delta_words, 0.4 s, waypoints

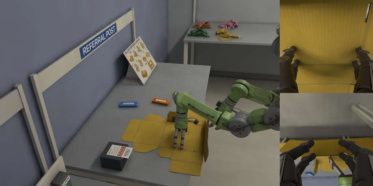R 365 881 1190, -42 90 12, -29 0 -96, 55, tips 18 -35 146, 18 36 147, -18 39 148, -18 -35 147. L 173 949 1153, -2 100 0, -29 0 -96, 126, tips 19 76 146, 18 -77 145, -18 -75 146, -18 75 146. Base. Camera 1763, -3 49 87, 100 6 0

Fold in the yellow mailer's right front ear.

R right 4 up 17 away 29 tipnear 8 cw 22 tipright 6 close 1t500500500i500500500m500497499r500500500 L right 7 down 22 near 4 tipright 1 close 5t501487504i500513505m500505502r500494502 B500500500
